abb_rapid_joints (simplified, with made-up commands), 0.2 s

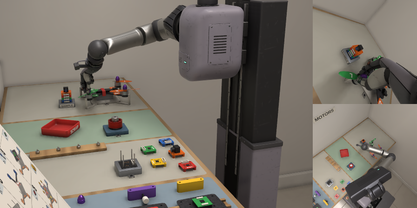R joints 138 103 27 121 -142 -91 104, 363 -428 72, 0 2 -100, 22 -98 -2, 9, tips 15 31 103, 19 49 104, 5 55 106, -8 36 47. Torso joints 799. Base. Camera 571 1147 523, -28 -91 -31, -95 30 -1
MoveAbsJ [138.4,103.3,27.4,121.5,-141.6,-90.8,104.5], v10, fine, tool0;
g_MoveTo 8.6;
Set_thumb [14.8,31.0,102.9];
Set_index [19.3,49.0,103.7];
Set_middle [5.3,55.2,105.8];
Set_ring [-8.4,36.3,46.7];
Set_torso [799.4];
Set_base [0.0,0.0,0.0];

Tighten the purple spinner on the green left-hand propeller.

MoveAbsJ [139.9,82.5,17.6,113.8,-120.4,-93.3,137.5], v500, fine, tool0;
g_MoveTo 0.0;
Set_thumb [13.8,35.0,101.9];
Set_index [18.9,47.7,104.0];
Set_middle [5.2,45.5,101.7];
Set_ring [-8.4,36.4,46.6];
Set_base [-0.1,0.1,0.0];
